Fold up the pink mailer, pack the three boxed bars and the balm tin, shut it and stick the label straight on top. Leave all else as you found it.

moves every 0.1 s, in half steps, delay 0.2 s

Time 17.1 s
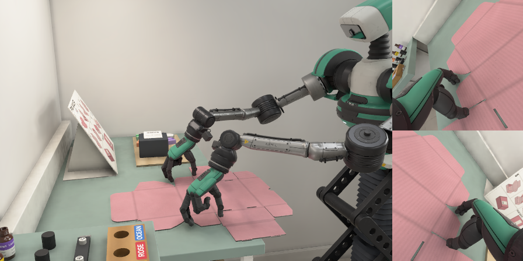C515 R488624566510598516403513478069t515504625i523587626m506589626r490540566l479539560e570577621 L505625487516598490597487522068t515496624i523413625m507411625r490460566l478461560e602571472

hold
Li500496500
Ri500503500 Li501496500
R504494500498500501500t500501500i500501500m500499500 L500496500500502500500t500501500i501495500m500499500
R522472502496500508500t500504500i500497500m500497499 L510478505503508501500
R544452505493500515500t501512500i500491500m500494499r500500497l500500498 L519462512505514502500t500502500m500498500
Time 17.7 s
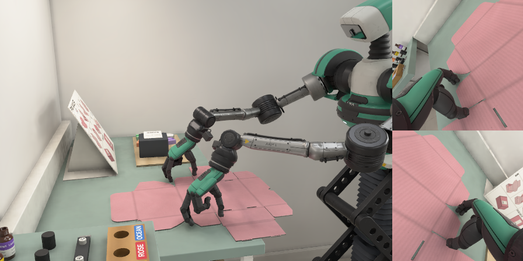C515 R488624567510598516403513478071t515504625i524590625m506589626r490540566l479539560e570577621 L505625487516598490597487522069t515496624i523411625m507411625r490460566l478461560e602571472

R569456502488498524500t502526498i499484500m500487498l501500497 L524470525507524506500i500501500
R584472496483498530500t500501499i500498500m500499500r500500501l500500501 L524488542509532507500t500502500i500501500m500498500
R592484489482498532500t499493500r500500502l500500502 L521502561509534507500
R596490483482498532500t499490500i501503500m500503501l500500502 L516504575509534507500t500502500i500499500m500498500
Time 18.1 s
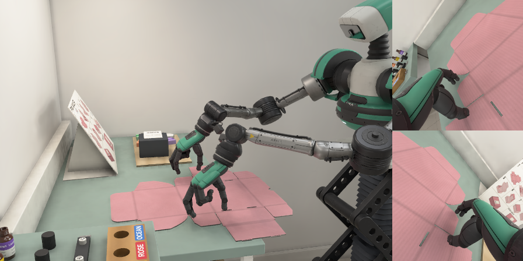C515 R495617567499599511403501477051t516516625i523582625m506582624r490540564l479539558e574581633 L508619490512599491599489512074t515497625i524407625m507409625r490460566l478461560e605571467

R597496480480498533500t500497500 L515508591509532507500t500502500
R598500482483498534500i500499500e558524553 L514506599509530507500t500502500i500498500m500498500
R599502486486498537500 L512508605508528505500
R600504488491500538500 L509512593508524504500t500501500e488510526
